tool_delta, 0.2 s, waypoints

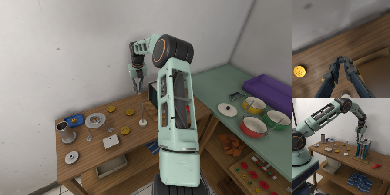R -51 569 714, -2 100 6, 95 0 32, 14. Base. Camera 669, 0 66 75, 100 0 0

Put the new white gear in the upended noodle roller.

R494507447500499501495 B500501500
